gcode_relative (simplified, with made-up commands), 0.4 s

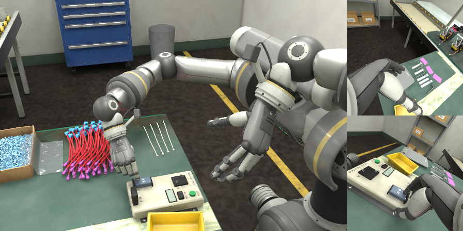R 687 -120 66, -26 1 -96, 5 100 0, 22, tips 13 15 104, 13 63 105, 5 36 62, -8 34 55, -18 33 50. L 603 208 364, 61 -48 -63, -25 -87 42, 81, tips 13 10 103, 18 -89 104, 3 -89 105, -11 -90 102, -24 -88 86. Camera 809 627 706, -26 -82 -51, -95 30 0

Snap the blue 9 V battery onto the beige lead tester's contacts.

T1 G91 G1 X0.2 Y-0.4 Z-13.9 A-0.4 B0.2 C-0.1 S22.1
